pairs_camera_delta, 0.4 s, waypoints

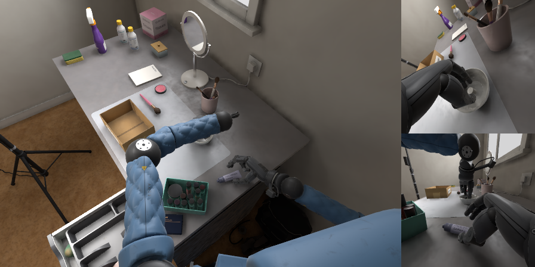R 128 151 896, -75 34 57, -25 -94 22, 45, tips 16 12 123, 26 73 124, 6 73 124, -13 40 67. L 5 0 992, -3 58 81, 72 58 -39, 25, tips 17 -26 123, 26 -69 124, 6 -66 125, -13 -40 66. Camera 847, 2 -58 -82

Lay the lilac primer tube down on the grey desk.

R: position x=+24 y=-40 z=-60 rotation rx=+0.2 ry=-0.1 rz=+0.1 grip=-8 thumb thumb_x=+1 thumb_y=+8 thumb_z=+0 index index_x=+0 index_y=+0 index_z=+0 middle middle_x=+0 middle_y=+1 middle_z=+0 ring ring_x=+0 ring_y=+0 ring_z=+0 | L: position x=+2 y=-44 z=-61 grip=-4 thumb thumb_x=+0 thumb_y=-3 thumb_z=+0 index index_x=+0 index_y=+2 index_z=+0 middle middle_x=+0 middle_y=+2 middle_z=-1 ring ring_x=+0 ring_y=-1 ring_z=-2
